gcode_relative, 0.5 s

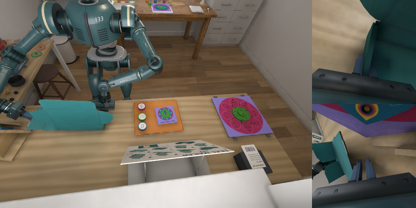R 499 -328 30, 15 70 -70, 3 -71 -71, 11. L 502 59 24, 48 -11 -87, 5 -99 15, 9. Base. Camera 943 296 774, -59 8 -80, 6 100 6

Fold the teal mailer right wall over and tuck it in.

T1 G91 G1 X23.3 Y47.2 Z47.5 A-3.7 B-0.7 C0.1 S60.3
T2 G91 G1 X-0.1 Y-2.2 Z-0.2 A6.3 B0.1 C0.0 S0.0
